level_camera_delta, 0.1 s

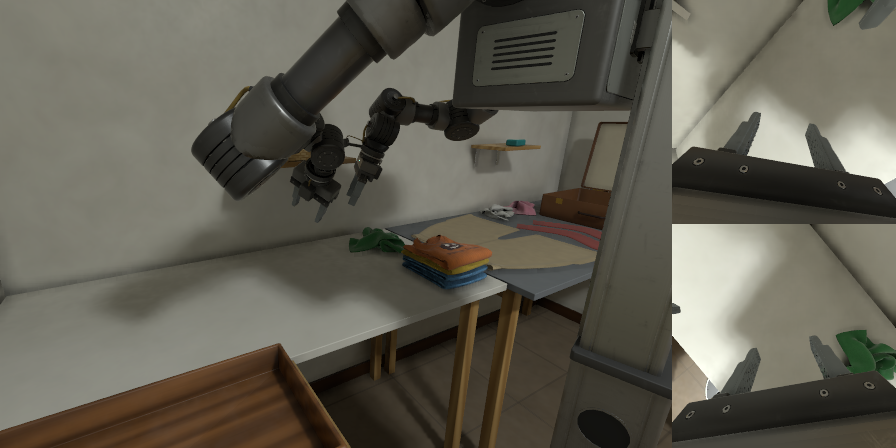R 47 223 1004, -39 92 8, -2 -10 99, 69. L -73 225 864, -26 79 55, 81 49 -33, 64. Base. Camera 1234, 0 29 96, 100 0 0

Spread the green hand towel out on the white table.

R496501503500500500500 L496502503500500500500 B524500500
